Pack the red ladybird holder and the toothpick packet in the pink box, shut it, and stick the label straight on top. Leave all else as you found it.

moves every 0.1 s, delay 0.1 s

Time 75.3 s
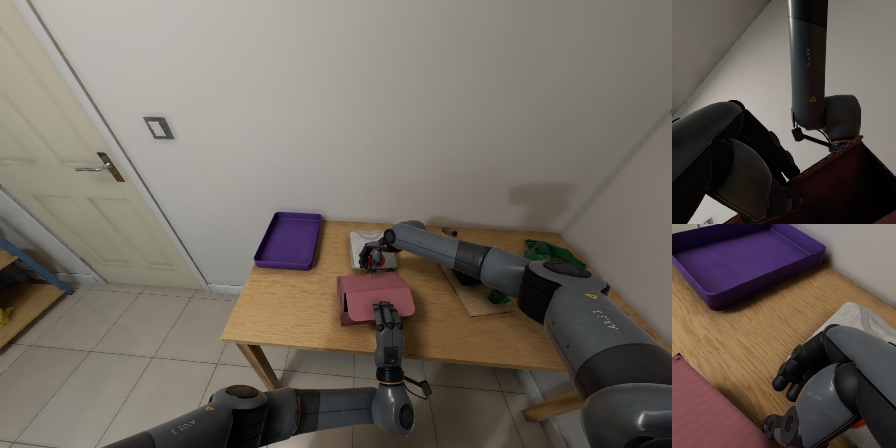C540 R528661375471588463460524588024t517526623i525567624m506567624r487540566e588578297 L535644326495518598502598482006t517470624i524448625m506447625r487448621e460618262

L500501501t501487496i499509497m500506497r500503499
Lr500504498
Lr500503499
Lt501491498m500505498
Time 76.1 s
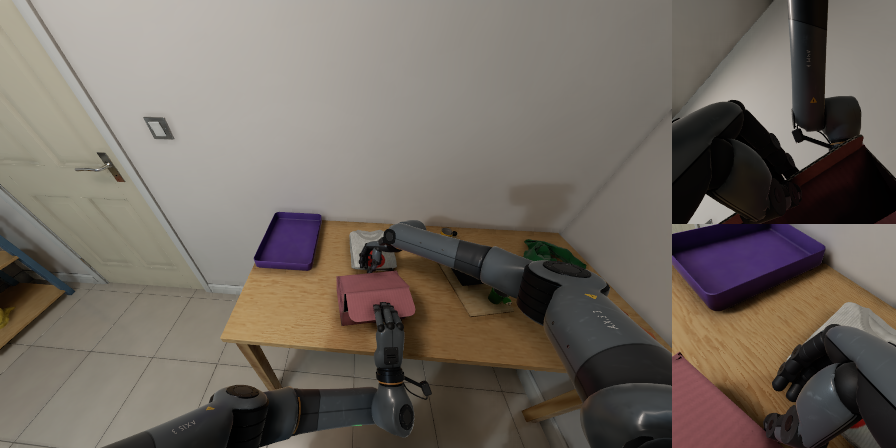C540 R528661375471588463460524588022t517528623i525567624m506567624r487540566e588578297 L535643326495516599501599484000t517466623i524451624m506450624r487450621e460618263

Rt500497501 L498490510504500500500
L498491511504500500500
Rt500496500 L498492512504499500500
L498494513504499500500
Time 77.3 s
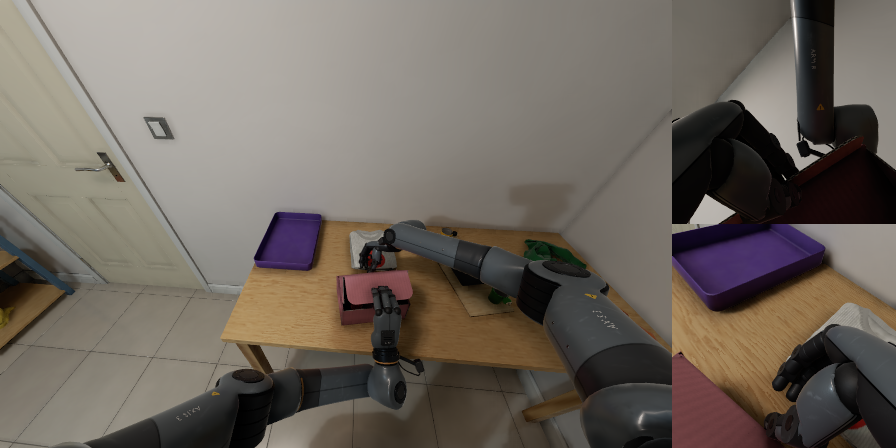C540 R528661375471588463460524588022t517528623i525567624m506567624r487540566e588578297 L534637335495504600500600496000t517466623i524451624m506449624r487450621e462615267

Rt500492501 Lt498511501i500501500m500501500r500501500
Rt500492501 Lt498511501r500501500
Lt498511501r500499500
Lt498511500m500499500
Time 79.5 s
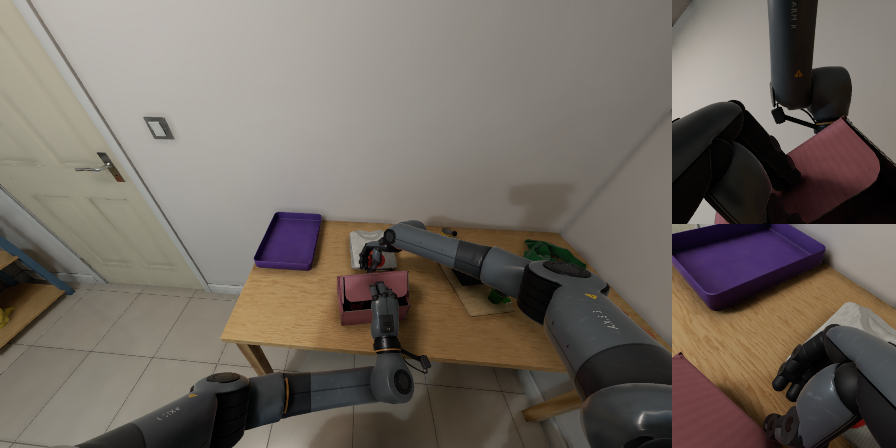C540 R528661375471588463460524588023t517527623i525567624m506567624r487540566e588578297 L533641339497543590504590457031t512497624i524451624m506449625r487451621e452617267

L500505501492500499500t499502500
L500505500494500499500m500499500
L500503500
L500502500499500500500t500502499
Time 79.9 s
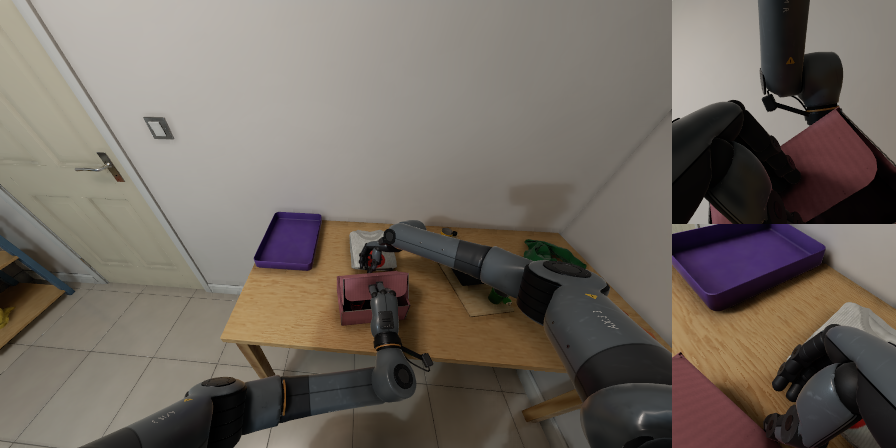C540 R528661375471588463460524588023t517528624i525567624m506567624r487540566e588578297 L533643339498552585506585448031t511498624i524451624m506450624r487451621e451618265

hold
Rt500497500
Lt500499500
hold
R500496500t501497501
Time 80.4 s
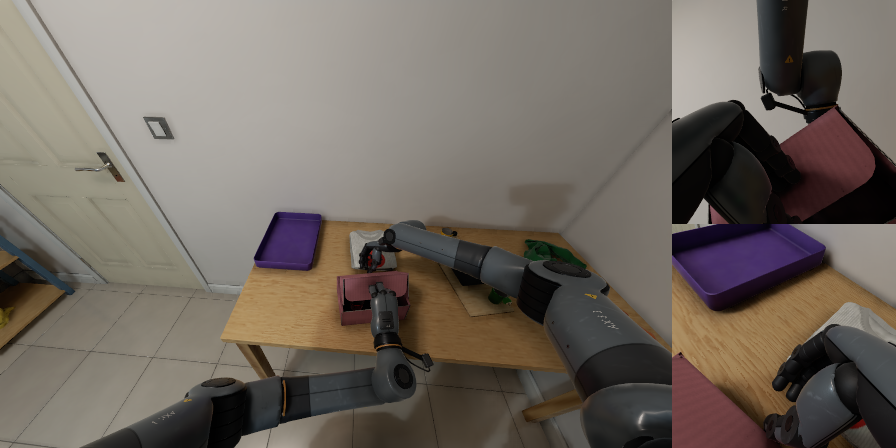C540 R528661375471588463460524588023t517527623i525567624m506567624r487540566e588578297 L533643339498553585506585447032t511499623i524451624m506449624r487451621e451618265

R500491499
R500486494502498501500 Lt500501500
R500484488504496502500t500497501
R501485486503497502500
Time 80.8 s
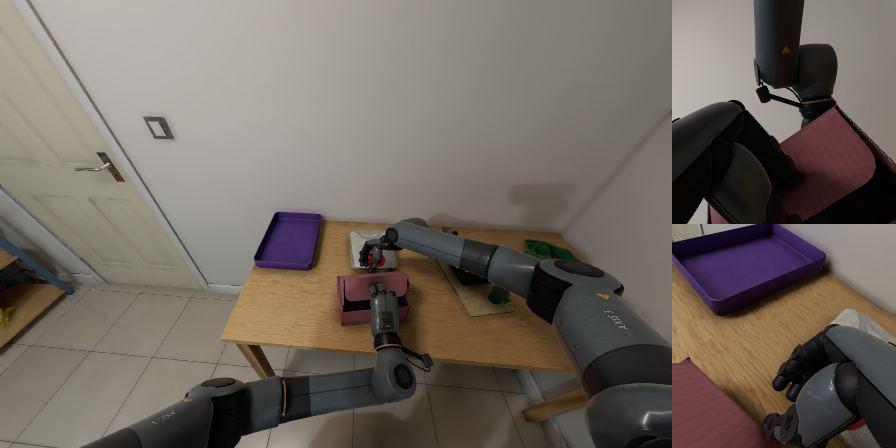C540 R528657373471589464458522588023t517527624i525567624m506567624r487540566e591577296 L533643339498553585506585447032t511499623i524452624m506450624r487451621e451618265

R501488488
R501491490t500496500
R501493491500500500500
R501496494t499495500
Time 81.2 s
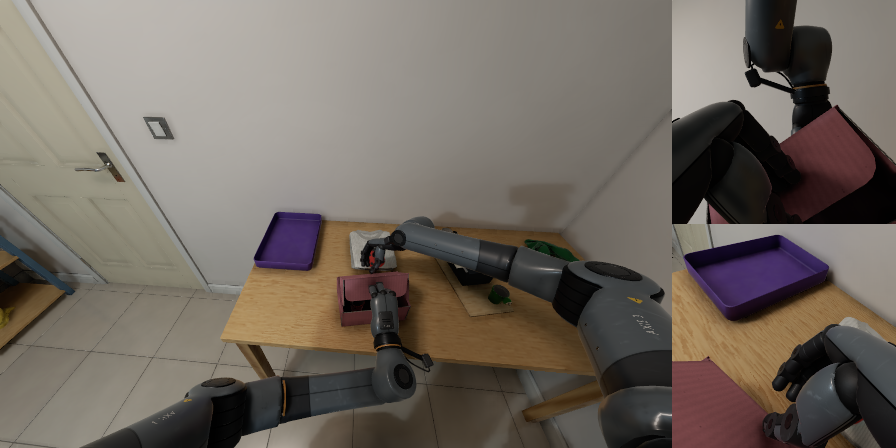C540 R528652369470589465456519588022t517528624i525567624m506567624r487540566e598574293 L533643339498553585506585447032t511499623i524452624m506450624r487451621e451618265

hold
R500500499
Rt499495501
hold
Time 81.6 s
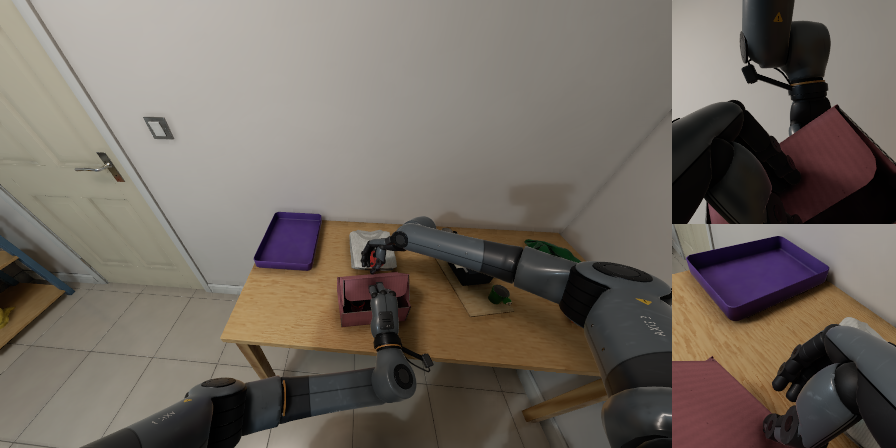C540 R529651367470589465456519588023t517527623i525567624m506567624r487540566e599573292 L533643339498553585506585447032t511499623i524452624m506450624r487451621e451618265

R500501499501500500500 L500501499498500500500
R500501498501501501500 L500503497496500500500m500499501
R501501497501501501500 L500506496495500499500
R501502496502500501500 L500507496495500499500
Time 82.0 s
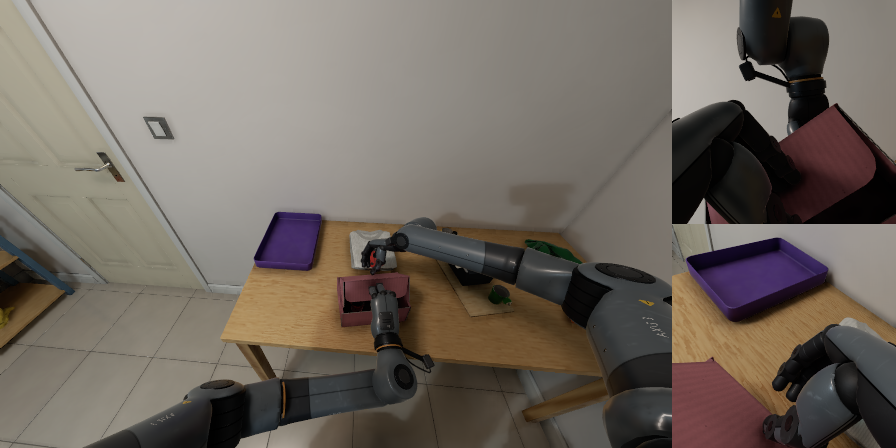C540 R529651367469589466457518588024t517526624i525567624m506567624r487540566e600573291 L533644338498556583506583444032t511499623i524452624m506450624r487451621e451618265

R500502496504500501500 L501509495495500500500
R500502496504500502500 L501511495495500500500
R501503495503500502500 L500512495
R501503496503500502500 L500512496
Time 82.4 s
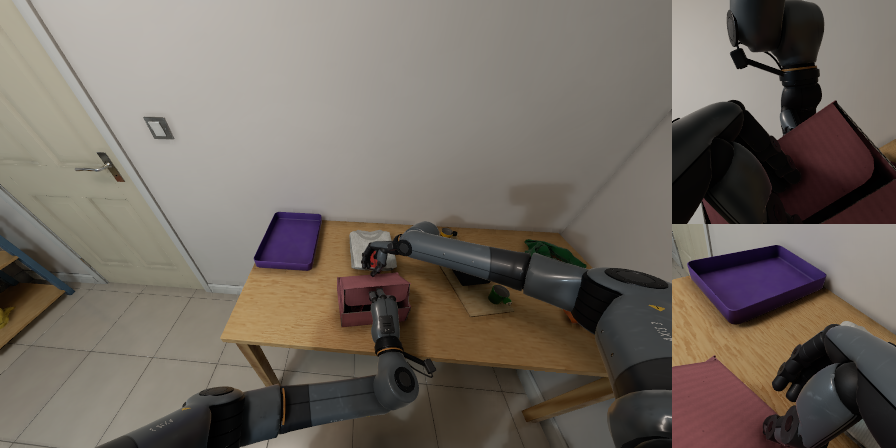C540 R529651366467590471456513589024t517526624i525567624m506567624r487540566e602573289 L534648335498562579507579438032t511499623i524452624m506450624r487451621e451619262

R500503497504500502500 L500512497501500500500
R500503497505500502500 L500511498502500500500
R500503497504500502500 L500508498503500500500
R500503498502500502500 L500506499
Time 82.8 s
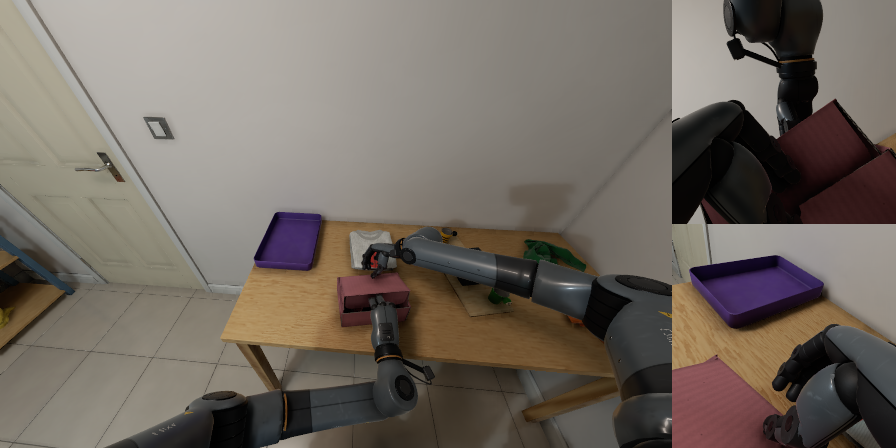C540 R529652365465591477456506590024t516526624i525567624m506567624r487540566e605574287 L534653334498560580507580440032t511499623i524452624m506451624r487451621e452620261

R500502498501500501500 L500504500501500500500
hold
hold
hold
R500500498498500499500t500494500i500501500m500502500 L500500498
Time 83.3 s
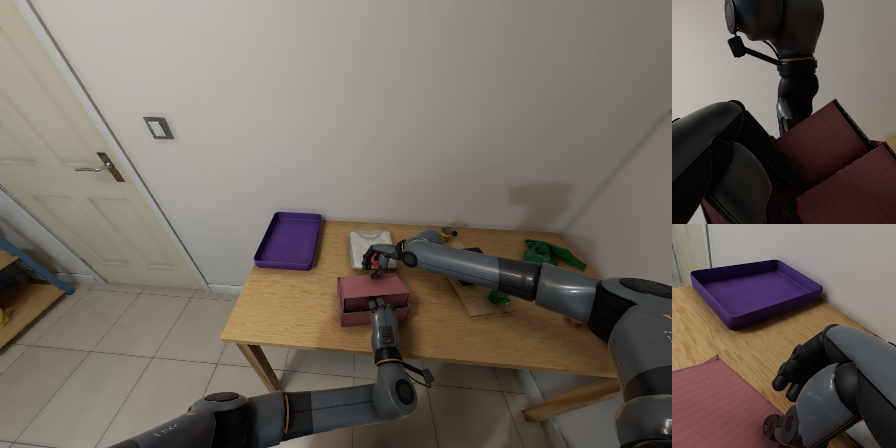C540 R529652365464591478456504590023t516527624i525567624m506567624r487540566e606574285 L534654333498559581507581442032t511499623i524452624m506451624r487451621e453620261

R501497495497501499500 L500499493
R502492488498501499500e509489495 L501495490
R502489480t500496501 L500491489
R502487477t500500501 L492486486
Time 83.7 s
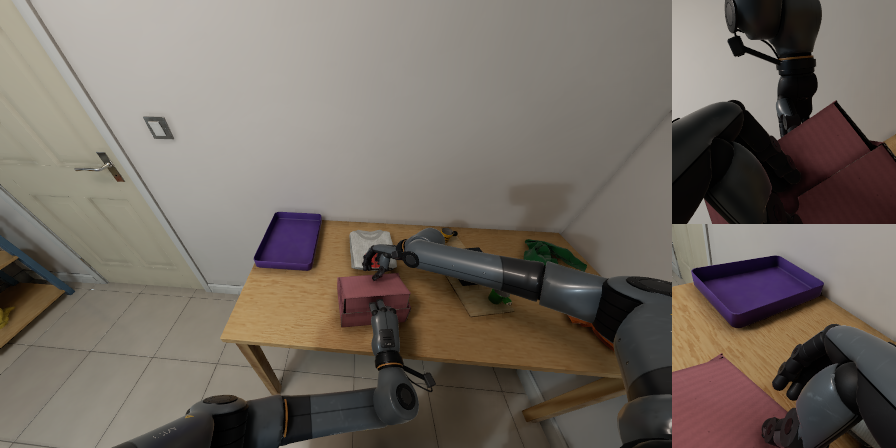C540 R530650361465590476457507590029t516522623i525568624m506568624r487540566e607572284 L534653330498559581507581441032t511499623i524452624m506450624r487451621e452621259

R502489478t500503500 L482484485t500501500
R501496483502500501500t500504499 L471485488
R500503489504500502500t500503499 L461488494e459497500
R501508492507500503500t500502500 L451491498501500499500t500501500e451493500
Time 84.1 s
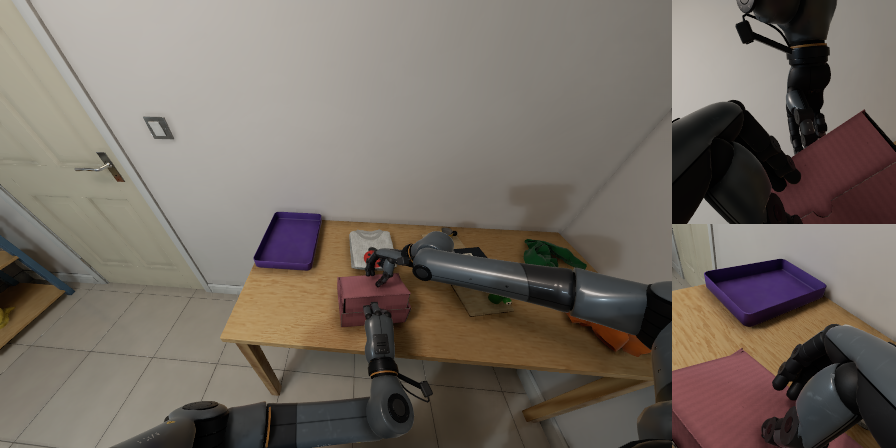C540 R530646353464591477457506590027t517524624i525568624m506568624r487540566e613568279 L527647325498559581507581441033t511500623i524452624m506449624r487451621e442622258

R501511493509500504500 L445492499e445489496
R501513492510499505500 L441492499501500499500t500501500e443485493
R501514493510499506500 L439491499501500499500e444480491
R500514495509500505500 L438491499e445475489
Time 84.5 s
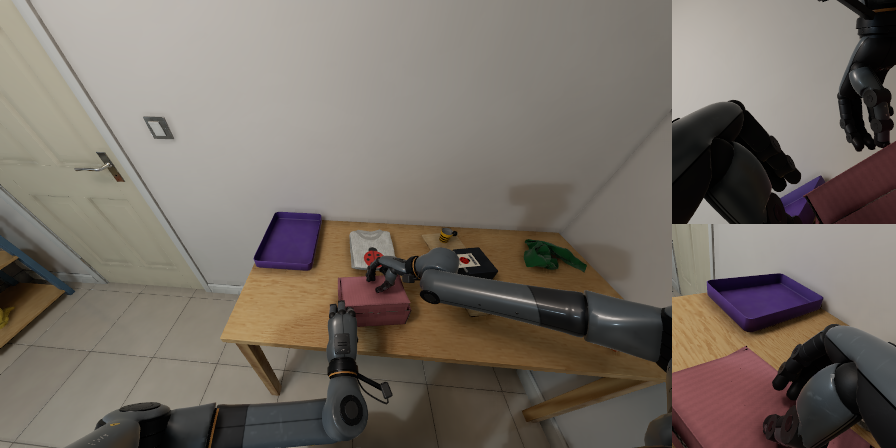C540 R531650350460591488457493590025t517527623i525568624m506568624r487540566e616573272 L504643323499559581507581442034t511501623i524452624m506449624r487451621e419617256

R500512497507500503500 L439491499501500499500e449470488
R501509498505500502500t501498500 L439492499e452465486
R501506499503500502500 L439492499501499499500e456460484
R501504500 L438491499e460456484
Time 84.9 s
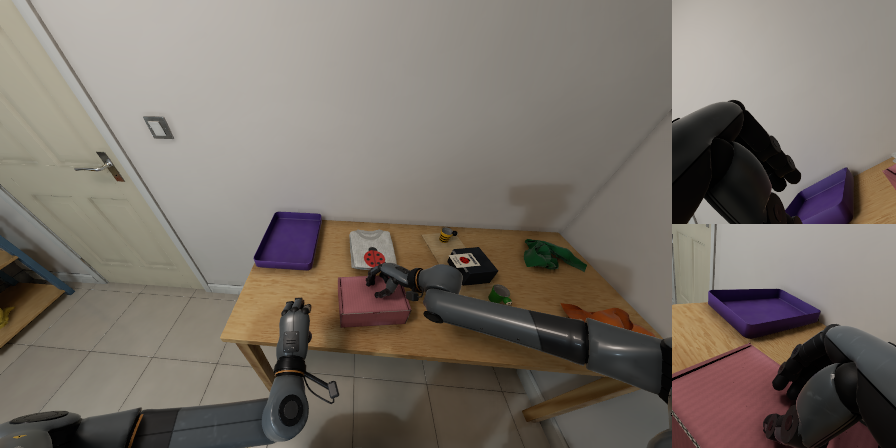C540 R531654348455589497457481588024t517527623i525568624m506568624r487540566e617580266 L477638323501558582508581442035t511501623i524452624m506449624r487451621e395604250

R500501500t500497500 L439491500e464453483
R502490500500500499500 L439491500501500499500e469451482
R505478500500498498500t499497501 L441492499e475451482
R513478501500495496500t499500500 L450493499e483458487
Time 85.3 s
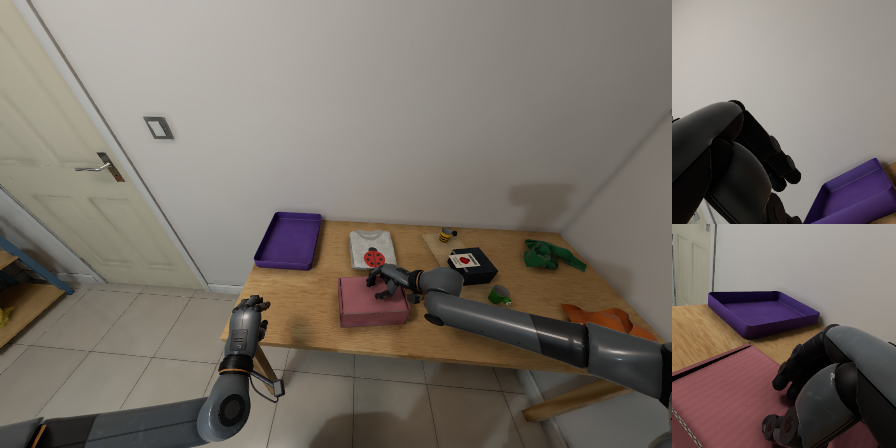C540 R531653348454589498457480588026t518525623i525568624m506568624r487540566e617580265 L450635322502557582509582443035t511501623i524452624m506449624r487451621e379583243

R521486502500492494500e504449519 L460494499
R527492504499491492500e499450520 L467495500500499499500
R527494504499492492500e499463511 L476497501
R523494502499492492500e501483501 L484498500
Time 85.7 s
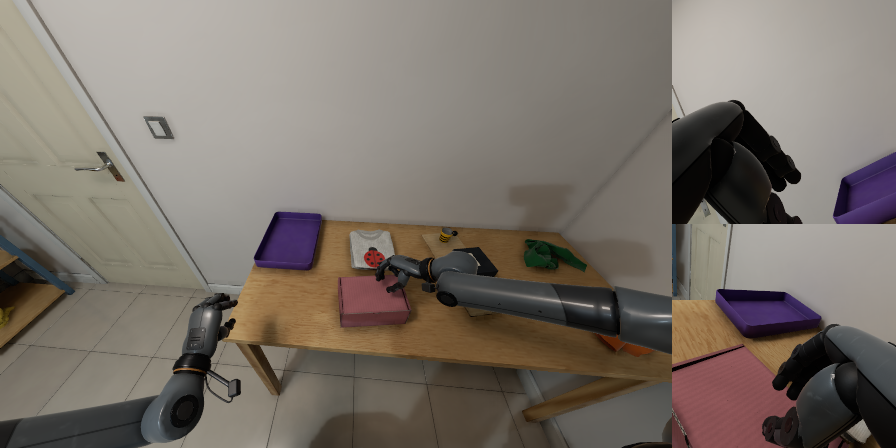C540 R540646349462592494447484583026t517525623i525568624m506568624r487540566e619561272 L431632322502557582510582443035t511501623i524452624m506449624r487451621e374567238

R522495500499491492500e503496495 L488498499
R523494501499490493500 L489498499
R532494502499488490500 L491499500
R546491504499483485500
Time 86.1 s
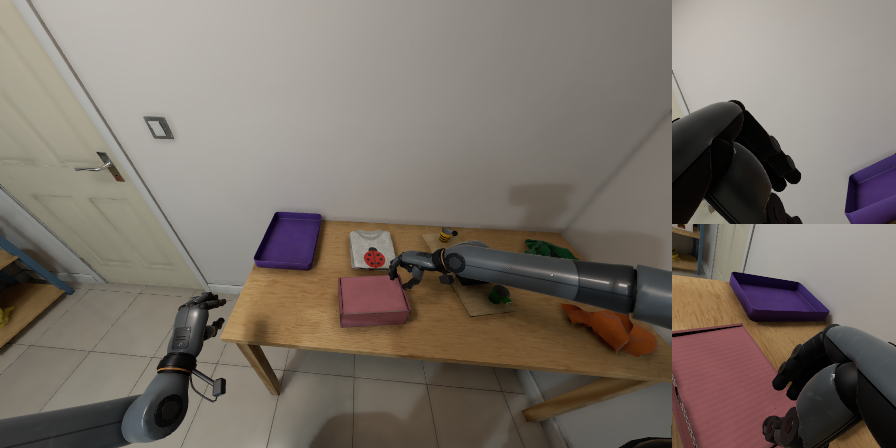C540 R551644350474596489435491575026t517525623i525568624m506568624r487540566e620557272 L425631321502557582511582443035t511501623i524452624m506449624r487451621e373562236

R556489504499479482500
R560487505499478481500
R561488504498478481500e498491507
R560489504498478480500
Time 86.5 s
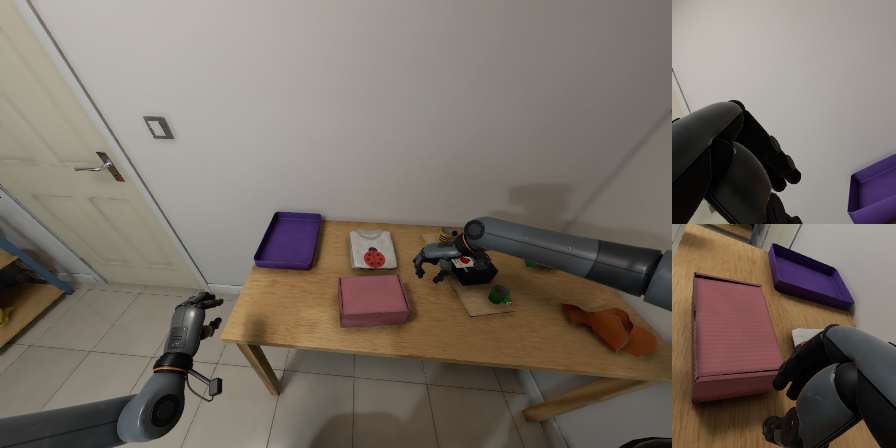C540 R574640351501599485416509554026t517525623i525568624m506568624r487540566e620554271 L424631321502557582511582443035t511501623i524452624m506449624r487451621e373562236

R560489504499478480500
R561489503499478480500
R558490503499480481500
R554491503499481482500
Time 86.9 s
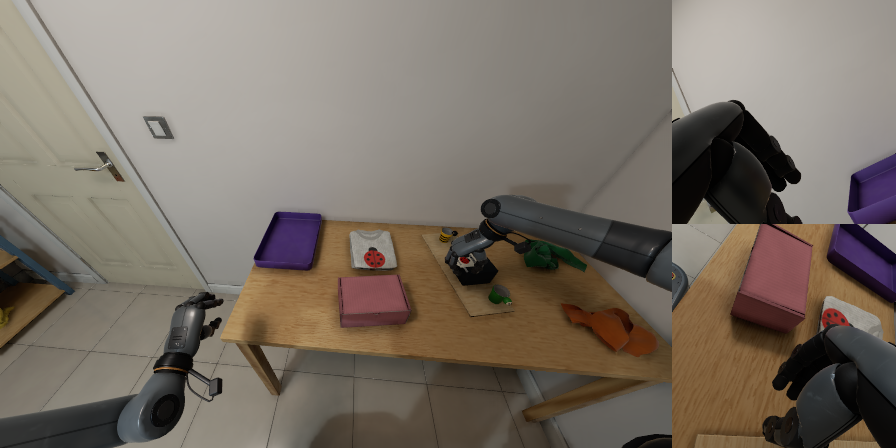C540 R601635353533594489409535524026t517525623i525568624m506568624r487540566e619552273 L424631321502557582511582443035t511501623i524452624m506449624r487451621e373562236

R546493502499483484500e498497504
R537494502499487487500e498495503
R524496502500492491500
R510499501500496496500
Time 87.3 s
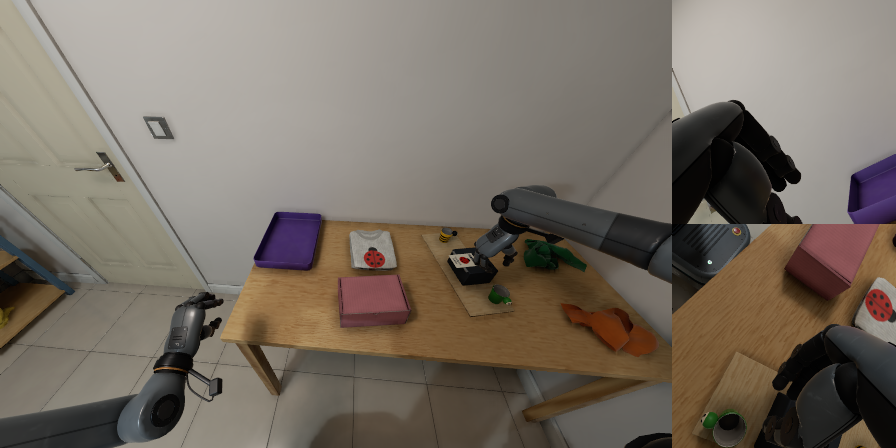C540 R622631355554584499416554502026t517525623i525568624m506568624r487540566e618550274 L424631321502557582511582443035t511501623i524452624m506449624r487451621e373562236

hold
R500500500
hold
B504500505
B517500517
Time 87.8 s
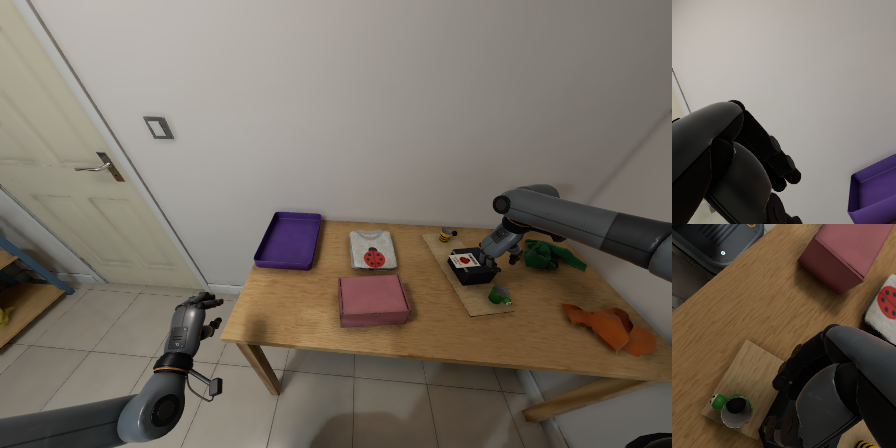C540 R625631355557582501418557498026t517525623i525568624m506568624r487540566e618550274 L424631321502557582511582443035t511501623i524452624m506449624r487451621e373562236

L500500501 B530501531
R498502506 L498502505 B536501538
B530501531
B516500515
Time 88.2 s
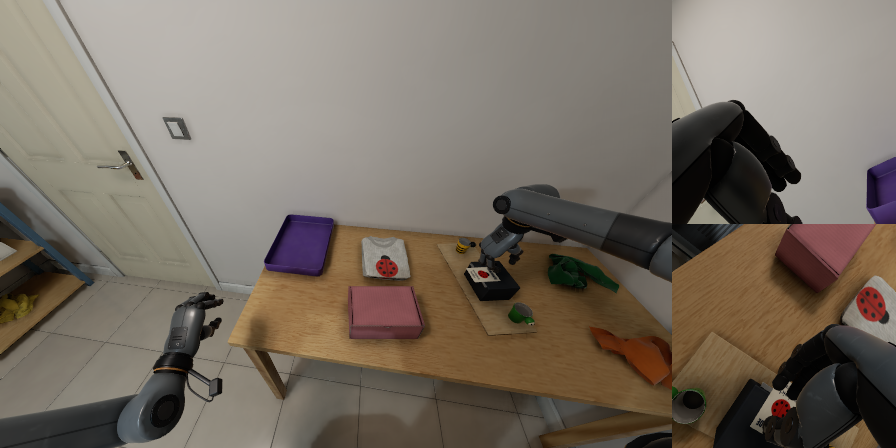C540 R624631355557582502418557499026t517525623i525568624m506568624r487540566e618550275 L424631321502557582511582443035t511501623i524452624m506449624r487451621e372561236

L501497494
hold
hold
hold
